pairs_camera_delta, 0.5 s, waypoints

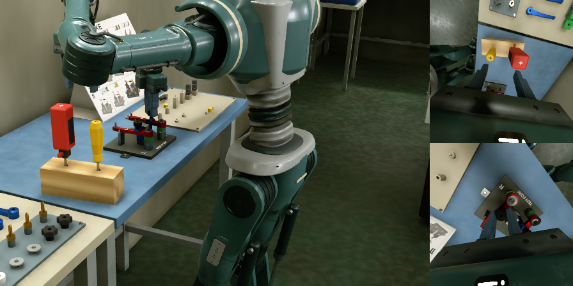R -187 -95 1867, -4 92 39, 54 35 -76, 23. L -310 -135 1470, -4 92 38, -93 -18 32, 56. Base. Camera 734, 4 -92 -39

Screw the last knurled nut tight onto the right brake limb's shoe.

R: position x=+0 y=+0 z=+0 rotation rx=-2.4 ry=+58.1 rz=+25.0 grip=-3 | L: position x=+0 y=+0 z=+0 | base forward=+0 left=+0 turn_left=+0.0
